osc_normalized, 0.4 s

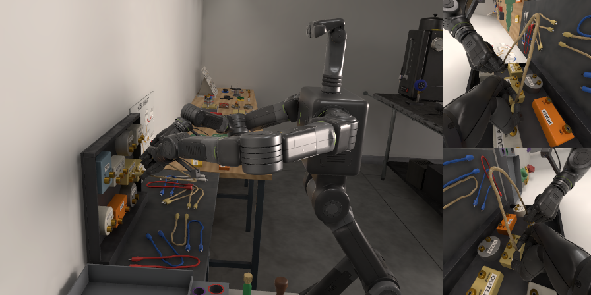R 592 8 1043, 72 -1 -70, 1 100 -1, 0, tips 17 36 107, 19 55 108, 6 45 63, -10 43 55, -22 42 50. L 600 149 1032, 72 -1 -69, 0 100 -1, 0, tips 17 -36 106, 19 -53 108, 6 -45 62, -10 -43 56, -22 -42 51. Base. Camera 326 1339 1513, 2 -96 -29, -100 -3 4

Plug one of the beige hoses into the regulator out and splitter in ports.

[0.000, 0.000, 0.000, 0.000, 0.000, 0.000, 0.99, 0.000, 0.000, 0.000, 0.000, 0.000, 0.000, 0.000, 0.000, 0.000, 0.000, 0.000, 0.000, 0.000, 0.000, 0.000, 0.018, -0.001, 0.032, 0.000, 0.000, 0.000, 1.00, 0.000, 0.000, 0.000, 0.000, 0.000, 0.000, 0.000, 0.000, 0.000, 0.000, 0.000, 0.000, 0.000, 0.000, 0.000, 0.000, 0.000, 0.000]
